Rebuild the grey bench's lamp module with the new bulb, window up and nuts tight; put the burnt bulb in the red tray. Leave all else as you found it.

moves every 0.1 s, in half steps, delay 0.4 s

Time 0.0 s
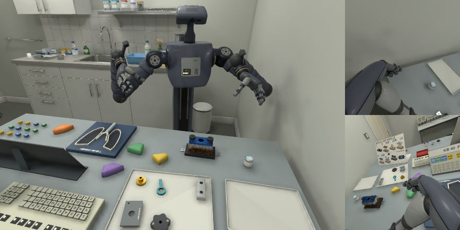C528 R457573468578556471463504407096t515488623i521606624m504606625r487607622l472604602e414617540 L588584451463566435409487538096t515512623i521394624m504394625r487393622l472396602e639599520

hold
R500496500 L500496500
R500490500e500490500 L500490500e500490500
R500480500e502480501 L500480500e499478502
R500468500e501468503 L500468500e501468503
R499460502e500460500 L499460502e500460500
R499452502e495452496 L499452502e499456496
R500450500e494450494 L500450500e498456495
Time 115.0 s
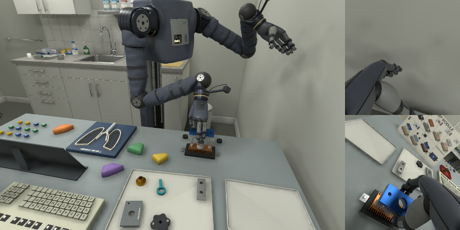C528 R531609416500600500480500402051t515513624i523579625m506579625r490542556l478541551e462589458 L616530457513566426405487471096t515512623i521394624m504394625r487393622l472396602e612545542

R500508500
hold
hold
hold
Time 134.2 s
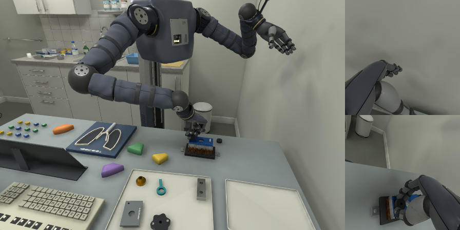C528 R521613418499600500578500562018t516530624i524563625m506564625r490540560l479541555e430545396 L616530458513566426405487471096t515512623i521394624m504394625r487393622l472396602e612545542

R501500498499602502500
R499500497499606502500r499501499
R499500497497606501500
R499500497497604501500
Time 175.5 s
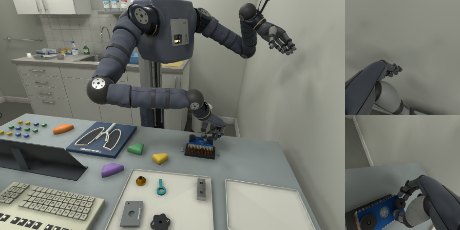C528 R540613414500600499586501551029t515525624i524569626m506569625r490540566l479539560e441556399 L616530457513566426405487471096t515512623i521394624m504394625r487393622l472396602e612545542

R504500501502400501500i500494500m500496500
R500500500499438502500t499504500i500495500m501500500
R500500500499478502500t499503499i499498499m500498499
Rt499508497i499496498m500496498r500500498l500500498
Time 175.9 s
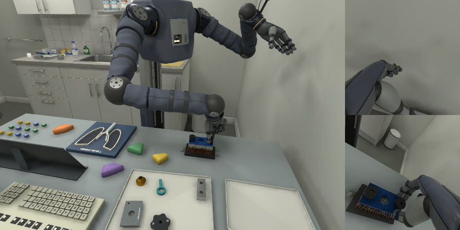C528 R540613414500600500527500596025t516527624i524566626m506567625r490540566l479539560e457554395 L616530457513566426405487471096t515512623i521394624m504394625r487393622l472396602e612545542

Rt500513495i498493497m500493497r500500497
Rt500514496l501500497
Rm500494498r500500497
R499498502500526500500t500512497r500500497l501501498
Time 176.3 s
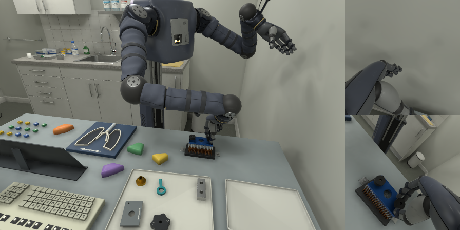C528 R540614414500600500490500599021t516529625i524564626m506565625r490540566l479539560e470554394 L616530458513566426405487471096t515512623i521394624m504394625r487393622l472396602e612545542

R499498502500568500500l501500498
R500498500500594500500r500500497l500500498e413500501
R500498500501602498500
R500500500499602497500r500501497l500500498
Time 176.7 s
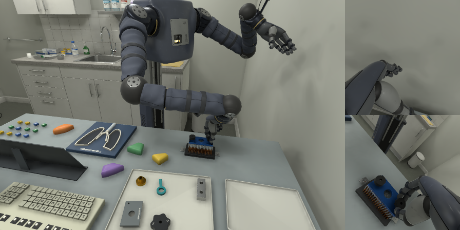C528 R540614414500600500492500600019t516530624i524563625m506564625r490540562l479539556e470554394 L616530457513566426405487471096t515512623i521394624m504394625r487393622l472396602e612545542

R500500500498600499500
R502498501500598500500t502512497l500501498e432516529
R502498501501598498500e444548556
R501500498501600498500r499501499e457562572
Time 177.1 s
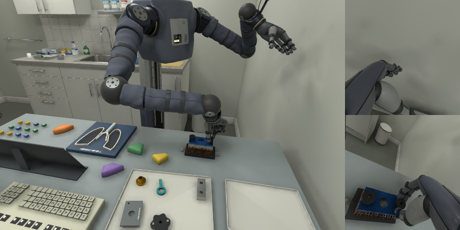C528 R540614414499600500549500587019t515530624i524563625m506564625r490540559l479540554e454554395 L616530457513566426405487472096t515512623i521394624m504394625r487393622l472396602e612545542

R501500498500602500500
R501500498499602502500t501513496l500501499
R501500498498604499500r500501499e519582607
R501500498498604499500
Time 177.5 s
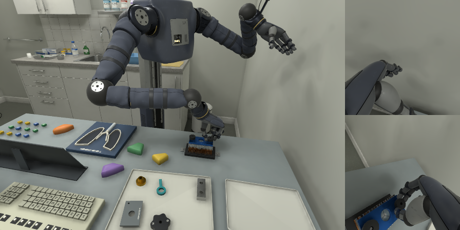C528 R540614414500600500595500531019t515530624i523563625m506564625r491541557l479540552e439559402 L616530457513566426405487471096t515512623i521394624m504394625r487393622l472396602e612545542

R501500498499604502500
R501500498499604504500
R499500497499604504500e590538587
R499500497499604502500e595524566
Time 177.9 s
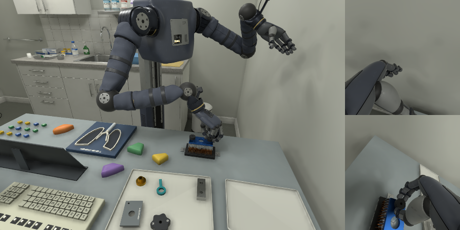C528 R540614414501600501586500449019t515530624i524563625m506564625r490542556l478542551e438574421 L616530458513566426405487471096t515512623i521394624m504394625r487393622l472396602e612545542

R499500497499604502500
R498498499499594502500t500507498i500497499m500497499
R498498499499574502500t500501500i500501500m500500501e576496536
R498498499499550502500t500499500i500502500m500502500e549494507
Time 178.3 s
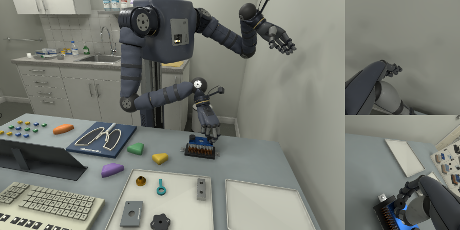C528 R540614414501600501525501403019t516530624i524563625m506564625r490542556l478542551e453586443 L616530458513566426405487471096t515512623i521394624m504394625r487393622l472396602e612545542

R498498499499524502500t500498500i500503500m500503500
Rt500497500i500504500m500504499
R500500500m500503500
hold
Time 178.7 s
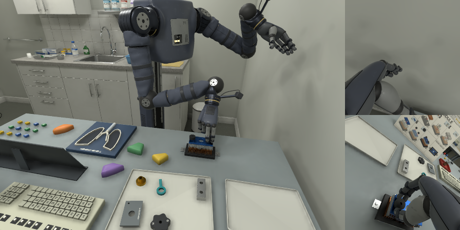C528 R540614414500600500463501407021t515528624i524563625m507565625r490542556l478542551e472588455 L616530458513566426405487471096t515512623i521394624m504394625r487393622l472396602e612545542

R500500500500478500500i500501500r500499502l500499501
R501498498500436500500i500501500r500497503l500499504
R498498499500404500500r500499506l500499503e403498440
R497500501501392498500i500501500m500501500r500499504l501499505
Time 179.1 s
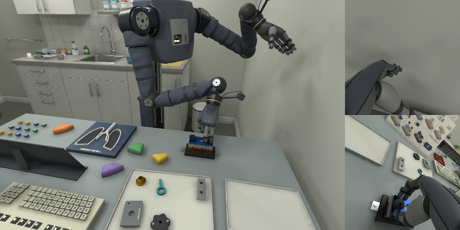C528 R540614414500600500457500410027t515525624i524567625m507568625r490542556l478542551e475587455 L616530457513566426405487471096t515512623i521394624m504394625r487393622l472396602e612545542

R497500501501390498500r500499503
R499500502501390498500r500500502l501499504e401458403
R502498501501390498500t500499500r500500502
R502498501503388499500r500500502
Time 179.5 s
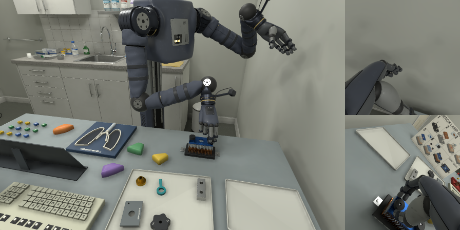C528 R540613414499600500507500400028t515525624i524568625m507569625r490540560l478540554e464588448 L616530458513566426405487472096t515512623i521394624m504394625r487393622l472396602e612545542

R499498502503388499500r500500502l500500501
R500498500503390499500r500500502
R500498500503394499500
R501498498503402499500e515422416
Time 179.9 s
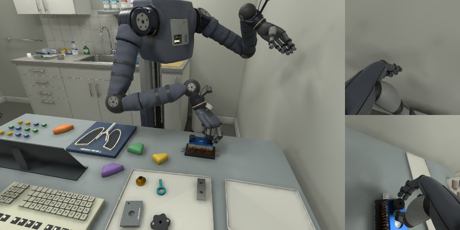C528 R540614414499600499571500429029t515525624i524569625m507570625r490540563l479539558e443579428 L616530458513566426405487471096t515512623i521394624m504394625r487393622l472396602e612545542

R501498496503408499500
R501498496503408499500
R500498500503406499500
R502498501503400499500
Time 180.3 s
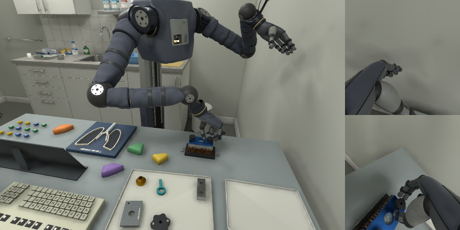C528 R540614414499600499599501512030t515524624i524569625m507570625r490540566l479539559e437562406 L616530457513566426405487471096t515512623i521394624m504394625r487393622l472396602e612545542

R502498501503394499500t500501500m500499500
R502498501502390501500t500505500i500496500m500495500
R502500501502392501500
R502500501502422501500t500504500m500495500
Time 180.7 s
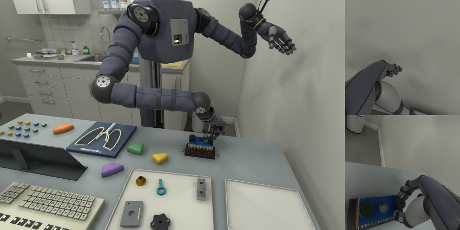C528 R540614414499600499568501573030t515524624i524569625m507570625r490540566l479539559e446554396 L616530457513566426405487471096t515512623i521394624m504394625r487393622l472396602e612545542

R501500503499466502500t500504500i500496500m499500500
R499500502499492502500t500499500i500501500m499500500
Rt500504499i499499500m500498500r500501500
R500500500500502500500t500507498i499498499m500497499r500500498l500500497
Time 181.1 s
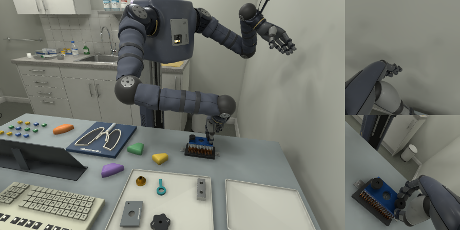C528 R540614414500600500505500600023t515528624i524566625m507566625r490540566l479539559e466554394 L616530457513567426405487471096t515512623i521394624m504394625r487393622l472396602e612545542

R500500500500530500500t501506498r500500497l501500497
R500500500500572500500t501507499m500496499r500500497
R497500501500596500500t501508499i500496500m500496499r500500497l501501498
R497498501500602500500t501509498i500496499r500500497l500500498
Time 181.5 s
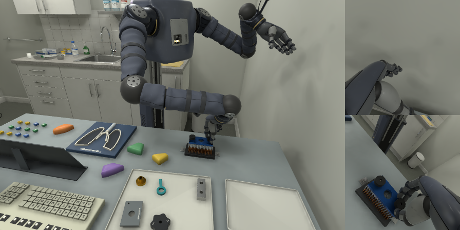C528 R540614414500600500490500599022t515528624i523565625m506565625r490540566l479539559e470553394 L616530457513566426405487471096t515512623i521394624m504394625r487393622l472396602e612545542

R497500501500602500500t502511497i499495499m500496498l500500498
R499500502501600498500t503512497m500494498r500500497l500500498
R501500503501598498500t504513496i499493498m500493497l500501498e430514530
R501498503499598497500r500501497l500501498e443546558
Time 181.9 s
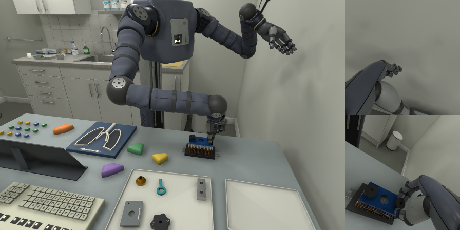C528 R540614414499600500542500591019t514530624i524565625m506564625r490540562l479540556e459554395 L616530457513566426405487471096t515512623i521394624m504394625r487393622l472396602e612545542

R499498502498600499500m500494498l500501498
R499500502500604500500i499494498m500495498e477570583
R501500503498604499500r499501499l500501499
R501498503498604499500
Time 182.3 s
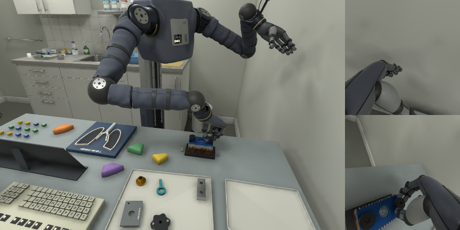C528 R540614414499600500592500539018t514530624i524564625m506563625r490540559l479540553e442556398 L616530457513566426405487471096t515512623i521394624m504394625r487393622l472396602e612545542

R502498501498604499500
R502498501498606499500r500502499
R502498501497606501500
R503498499499604502500e592540586
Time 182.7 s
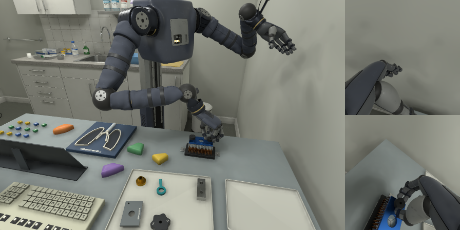C528 R540614414500600501596500474018t515530624i524564625m506563625r490541557l478541552e437570416 L616530457513567426405487471096t515512623i521394624m504394625r487393622l472396602e612545542

R503498499499604502500e600524565
R503498499499604502500
R503498499499594502500t501507498i499497499m500498499
R503498499499576502500t500501500i500501500m500501500e580496533
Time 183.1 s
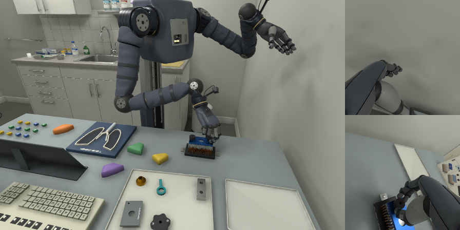C528 R540614414501600501542500409018t515530624i524564625m506563625r490543556l478542551e448585440 L616530458513566426405487471096t515512623i521394624m504394625r487393622l472396602e612545542

R500498500499550502500t500499500i500502500m500502500
R501498498499522502500t501498500i500503500m500503500e522496497
Rt502497500i500504500m500503500
Ri500502500
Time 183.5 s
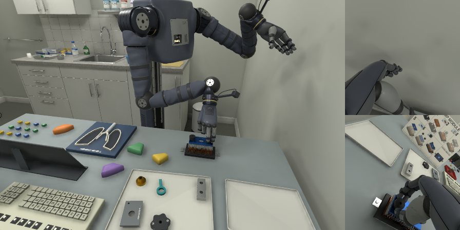C528 R540614414501600501472501404019t514529624i524564625m506563625r490543556l478542551e469588454 L616530458513566426405487471096t515512623i521394624m504394625r487393622l472396602e612545542

hold
R500500500500476500500
R500498500500434500500
R498498499500402500500m500502500r500499502l500500502e403498440
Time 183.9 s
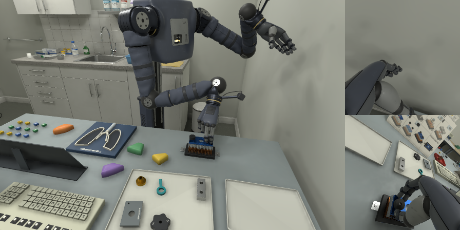C528 R540614414500600500458500409026t514526624i524568625m506566625r490543556l478542551e475587454 L616530457513566426405487471096t515512623i521394624m504394625r487393622l472396602e612545542

R496498501500392500500t500499500i500501500r500498506l500499503
R497500501501390498500r500499504e393472413
R501500503501390498500r500499503l501498505
R502500501500390500500r500500502
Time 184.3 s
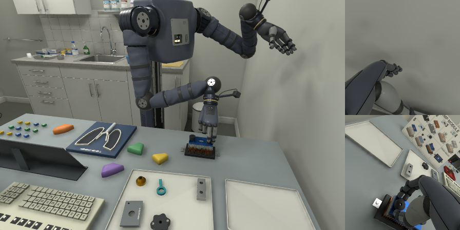C528 R541613414500600500488500401027t515525624i524568625m506567625r490543556l478542551e469588451 L616530458513566426405487471096t515512623i521394624m504394625r487393622l472396602e612545542

R502498501503388499500l500500503
R499498502503388499500r500500502l500500502
R498498499503390499500r500500502
R499500497503396499500r500500502
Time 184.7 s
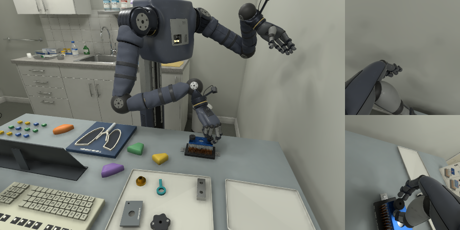C528 R540614414499600499565500424029t515524624i524569625m506569625r490541561l478540556e447582433 L616530457513566426405487472096t515512623i521394624m504394625r487393622l472396602e612545542

R501498496503404497500r500500502l501500501e517422417
R501498498503408499500
R501498498503408499500
R500498500503404499500r500499501
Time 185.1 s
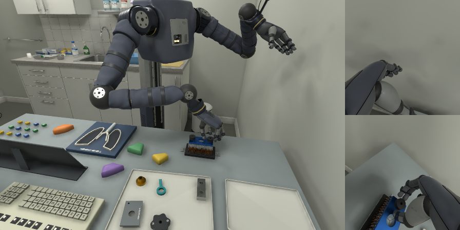C528 R540614414499600499600501496029t515524624i524569625m506569625r490541564l478540559e437566410 L616530457513566426405487471096t515512623i521394624m504394625r487393622l472396602e612545542

R502498501503398499500
R502498501502394501500t500502500m500498500
R502498501500390500500t500505500i500491500m500496500
R502500501500392500500m500496500
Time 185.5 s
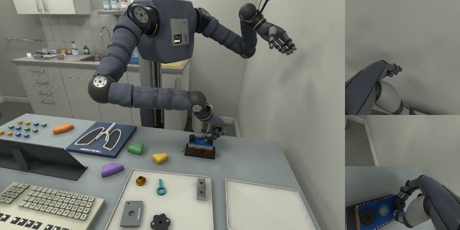C528 R540614414500600499580501561029t515524624i524569625m506569625r490541565l479540559e443554397 L616530457513566426405487471096t515512623i521394624m504394625r487393622l472396602e612545542

R502500501502426501500t500504500i500497500m500496500
R502498501501470503500t500499500m499500500
Rt500505498i499498499m500499499r500500499
Rt500510497i499495499m500497498r500500497l500500497
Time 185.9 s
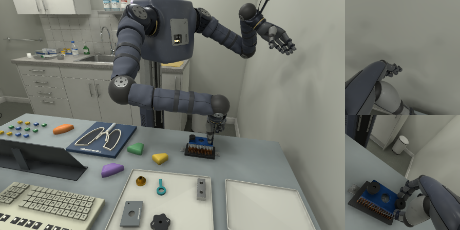C528 R540614414500600499523501597026t515526624i524567625m506567625r490540566l479540559e461554394 L616530457513567426405487471096t515512623i521394624m504394625r487393622l472396602e612545542

Rt500506499i500497500m500498500
Rt500505499i500497500m500498500r500500497
Rt500507499i500496499m500497499r500500497l500500498
Rt500509498m500496499l501501498
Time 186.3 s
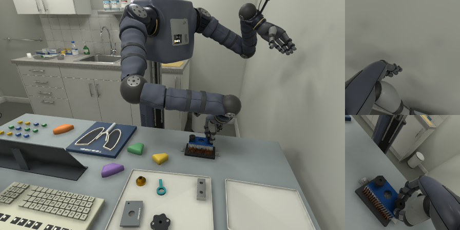C528 R540614414500600500490500600021t516528624i524564625m506565625r490540566l479540559e470553394 L616530457513566426405487471096t515512623i521394624m504394625r487393622l472396602e612545542

Ri499496499r500500497l501501498
Rt500510498i499495499m500495499r500500497l500501498
Rl500500498
Rr500501498l500500498
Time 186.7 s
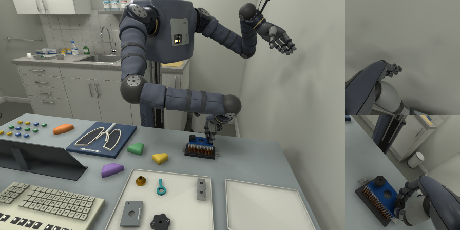C528 R540614414500600500490500600020t516529624i524563625m506564625r490540562l479540556e470553394 L616530457513566426405487471096t515512623i521394624m504394625r487393622l472396602e612545542

R499500502500516500500
R500500500500554500500
R500500500500588500500t501510497r500501499l500501499
R498500499498602499500
R498500499498602499500
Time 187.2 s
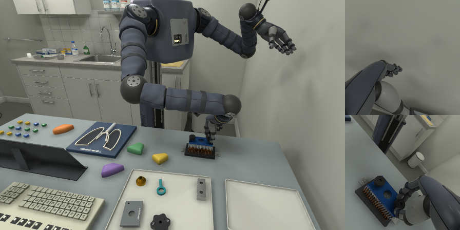C528 R540614414500600500490500600019t516529625i524562625m506564625r490540559l479541553e470553394 L616530457513566426405487471096t515512623i521394624m504394625r487393622l472396602e612545542

R500500500501600498500t501512497i499494498m499494498r499501499
R500500500501598498500t502514496i499493498m499493497l500500499
R499500502501598498500r499501499e438536548
R500500500500598500500r500501499e451562572
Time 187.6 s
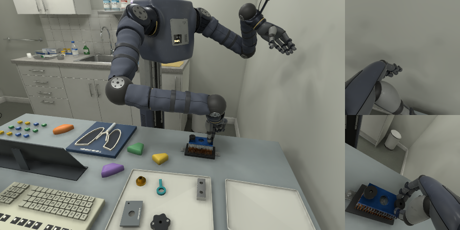C528 R540614414499600500545501589019t515529624i524562625m507564625r490541557l478541552e455554395 L616530457513566426405487472096t515512623i521394624m504394625r487393622l472396602e612545542

R500500500500600500500
R500500500499602502500
R500500500499604502500
R500500500497606501500
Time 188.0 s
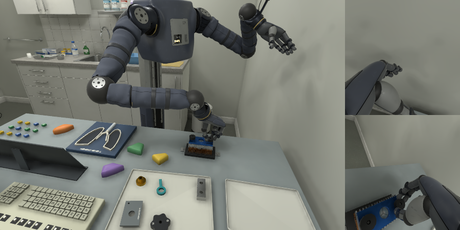C528 R540614414500600500589500545018t516530624i524562625m506564625r490542556l478542551e440557400 L616530458513566426405487471096t515512623i521394624m504394625r487393622l472396602e612545542

R498500499497606501500
R498500499499604502500
R500500500499604502500
R500500500499604502500e597532579
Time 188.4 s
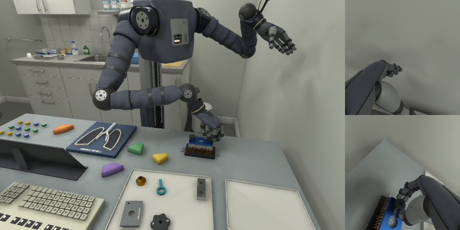C528 R540614414500600501596500472018t516530624i524562625m506564625r490543556l478542551e437572418 L616530458513566426405487471096t515512623i521394624m504394625r487393622l472396602e612545542

R498500499499604502500
R498500499499598502500t501510497i499495498m500496498e602508558
R499498502501580503500t500503500i500499500m500499500
R499500502501558503500t500499500i500501500m500501500e560496515
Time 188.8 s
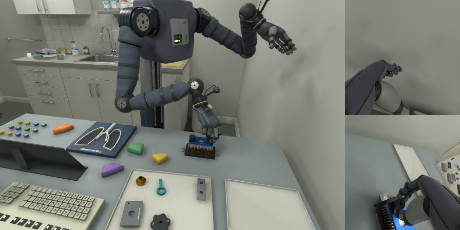C528 R540614414501600501540500408018t516530624i524562625m506564625r490543556l478542551e451586442 L616530458513566426405487471096t515512623i521394624m504394625r487393622l472396602e612545542

R497500501499532502500t500498500i500502500m500502500
Rt500497500i500503500m500503500
Rt500496500i500504500m500504500
R500498500m500503500
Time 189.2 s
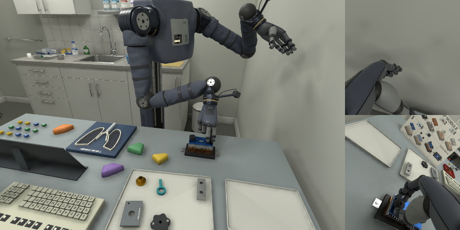C528 R540614414501600500470500404019t516529624i525562625m506564625r490543556l478542551e471588455 L616530458513566426405487471096t515512623i521394624m504394625r487393622l472396602e612545542

Rt500499500i500504500m500501500r500500501l500500501
Ri499503500r500500503l500499504
R501502498t499500500i499502500m500501500r500499504l501497504
Ri499500500r500498507l500499504
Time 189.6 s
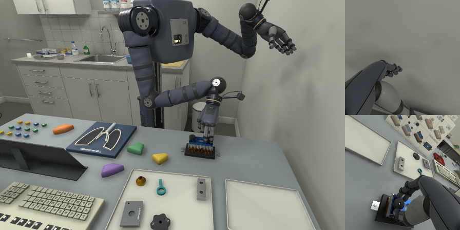C528 R540614414500600500457500410024t516527625i525565626m506567625r490543556l478542551e475587455 L616530457513566426405487471096t515512623i521394624m504394625r487393622l472396602e612545542

R499500497r500499504l500500502
Rm501500500r500501503l500500502
Rr500500502
Rr500500502l501500502
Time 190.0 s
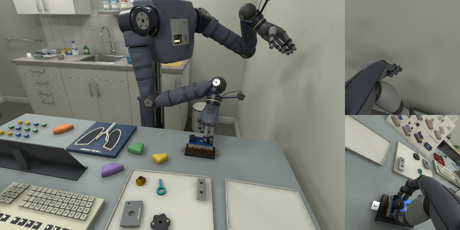C528 R540614414500600500457500410029t516525625i524570626m506569625r490542559l478540554e475587455 L616530457513566426405487471096t515512623i521394624m504394625r487393622l472396602e612545542

R500498500500472500500
R500498500500430500500r500499501l500500502
R498498499500402500500r500499501e401496437
R497500501500394500500r500499501l500500501
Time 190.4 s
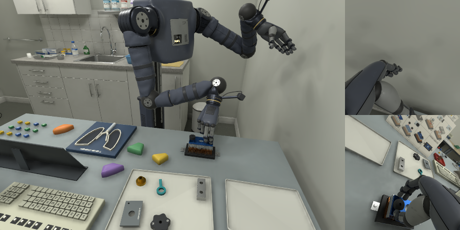C528 R540614414500600500457500410030t515525625i524569626m506569625r490542563l478540556e475587454 L616530458513566426405487471096t515512623i521394624m504394625r487393622l472396602e612545542

R499500502501392498500l501500501
R499500502503392499500e405456404
R500498500502392501500
R502498501501392498500
